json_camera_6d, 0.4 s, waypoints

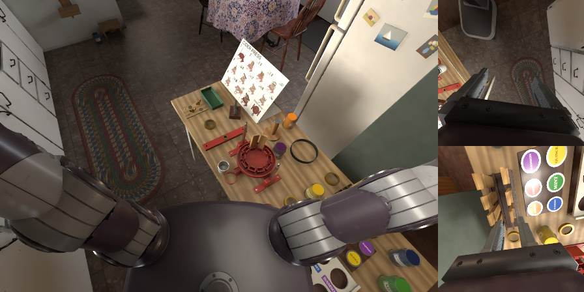R 643 219 764, 0 51 86, -88 40 -24, 32. L -438 121 608, 0 50 86, -100 0 0, 94. Base. Camera 958, 0 -50 -86
{"right": {"position": [0.643, 0.219, 0.764], "rotation": [0.466, 0.762, -0.449, -0.885, 0.401, -0.238], "gripper": 0.032}, "left": {"position": [-0.438, 0.121, 0.608], "rotation": [-0.003, 0.864, -0.504, -1.000, -0.004, -0.001], "gripper": 0.094}, "base": [0.000, 0.000, 0.000]}

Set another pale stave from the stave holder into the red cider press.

{"right": {"position": [0.641, 0.245, 0.807], "rotation": [0.467, 0.764, -0.445, -0.884, 0.406, -0.231], "gripper": 0.032}, "left": {"position": [-0.438, 0.121, 0.608], "rotation": [-0.003, 0.863, -0.505, -1.000, -0.004, -0.001], "gripper": 0.094}, "base": [0.000, 0.000, 0.000]}
